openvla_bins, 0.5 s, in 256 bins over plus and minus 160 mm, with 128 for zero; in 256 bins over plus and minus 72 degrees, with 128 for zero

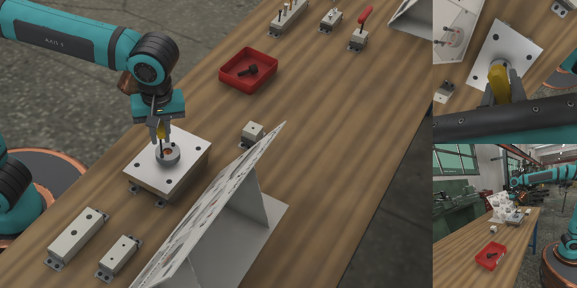R -127 -16 1224, -2 68 73, -98 14 -15, 17. Camera 1041, 2 -68 -73

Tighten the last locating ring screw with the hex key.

125 127 129 126 197 202 2
